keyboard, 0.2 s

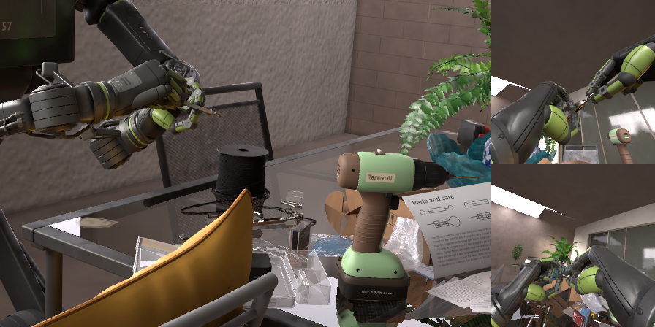R -103 231 1342, 55 46 70, 62 -78 2, 0, tips 15 40 124, 24 51 125, 6 50 125, -10 42 58, -22 41 53. L -55 247 1384, 83 0 -56, -16 96 -24, 0, tips 19 -36 106, 20 -53 108, 6 -45 62, -10 -43 56, -22 -41 51. Camera 481, 2 24 97, 100 -7 0

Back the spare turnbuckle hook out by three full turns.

R> i16 e5 j15 thumb 1 3 -1 index -1 -1 0 middle 0 -1 -1 ring 0 0 -1 little 0 0 -2
